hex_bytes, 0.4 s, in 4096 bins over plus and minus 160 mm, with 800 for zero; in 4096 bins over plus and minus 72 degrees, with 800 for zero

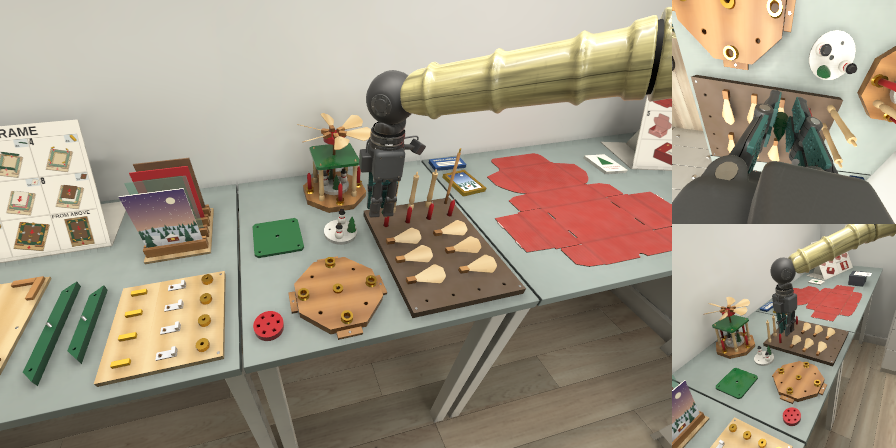R 96 436 563, 0 100 -1, -10 1 100, 19. Camera 575, 0 66 75, 100 0 0

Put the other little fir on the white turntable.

C6EABB8C67FE7FA80DD9A
